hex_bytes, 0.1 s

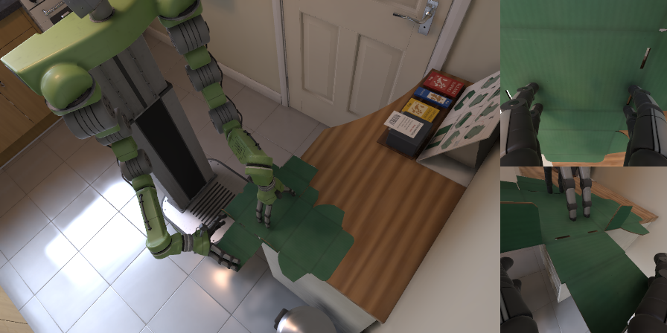R -229 1171 397, 88 45 16, 30 -27 -91, 126, tips 18 -100 127, 18 101 129, -18 102 129, -18 -101 129. L -69 1145 505, 13 98 -11, 64 0 77, 126, tips 18 75 146, 18 -75 146, -18 -74 147, -18 74 147. Base. Camera 1962, -12 85 51, 99 14 0

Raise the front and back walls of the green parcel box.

87F8147DE8438058550008008008008008008008008008008008008008008008008008008000F480080080080080F80A800800800800800800800800800
